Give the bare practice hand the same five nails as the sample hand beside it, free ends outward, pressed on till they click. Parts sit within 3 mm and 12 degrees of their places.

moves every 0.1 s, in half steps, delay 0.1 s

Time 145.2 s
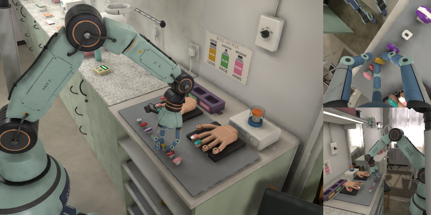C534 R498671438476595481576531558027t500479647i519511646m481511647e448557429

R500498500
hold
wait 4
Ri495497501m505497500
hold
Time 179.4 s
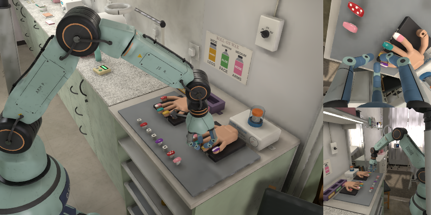C534 R529661428515598510583482553021t500481647i515509646m485508646e446554417

R402504501508500489500
R408510499508502489500
R419520500507500490500
R450532501505500496500
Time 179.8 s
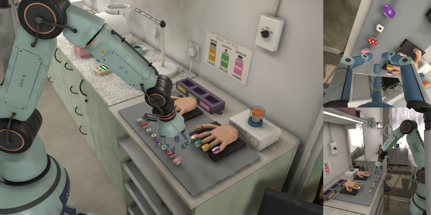C534 R509662428526595516581470551026t500479647i518510646m482510647e428543416

R479538501
R497526501
hold
hold
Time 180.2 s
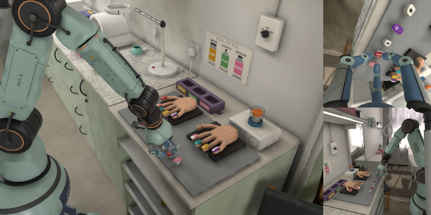C534 R502668428528594517580467550026t500479647i518510646m482510647e428543416

hold
hold
hold
hold
R503516504
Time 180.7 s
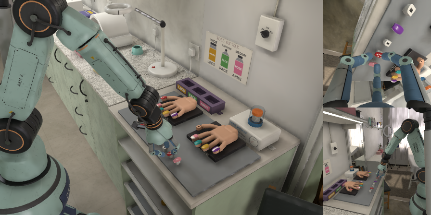C534 R502668428527595517580467550026t500479647i518510646m482510647e428543416

R506532505
R508530506
R506518505
R503508504
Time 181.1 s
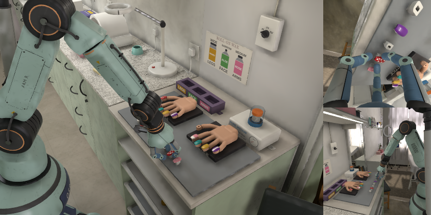C534 R503673429527595517580468550026t500479647i518510646m482510647e432545416

hold
R500500500
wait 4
Ri495497501m505497500
hold
Ri495497500m506497500
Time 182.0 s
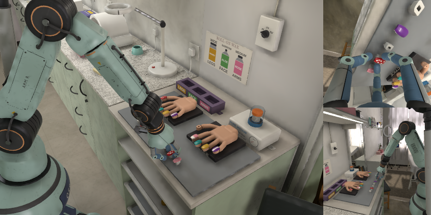C534 R503674429527595517580467550025t500479647i517510647m482510647e433546417

Ri495497499
Ri493496498m507497499
Ri492496498m508497498
Ri491496497m510496497
Ri489496495m511496495
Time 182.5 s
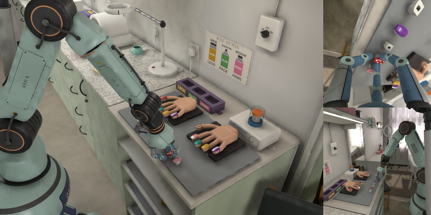C534 R504674429528595517580467550019t500479647i514507648m486507648e433546417

Ri489497495m510497495
Ri488498495m510499496
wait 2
R500500500
R502496501
R502484501
R504466502
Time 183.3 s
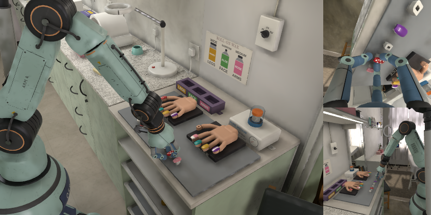C534 R504673429527595517580468550019t500479647i514507648m486507648e433546417

R510444507
R519430519499500502500
R536440539494500512500
R554460553485500524500
